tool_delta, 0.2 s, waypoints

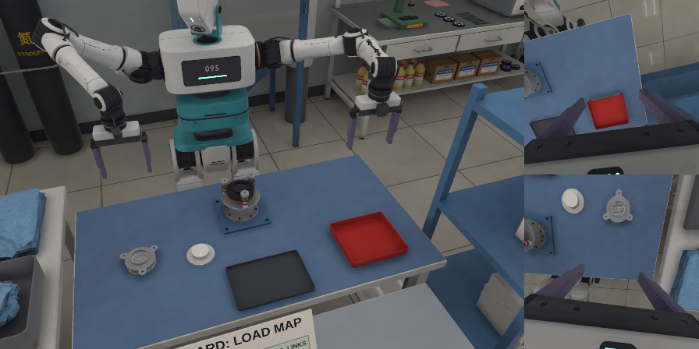R -431 841 1044, 0 100 0, -97 0 -23, 128. L 349 790 1128, 0 100 0, 97 0 23, 128. Base. Camera 1068, 0 63 77, 100 0 0

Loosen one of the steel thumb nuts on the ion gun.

R500502501500500500500 L499499500500500500500 B500500446
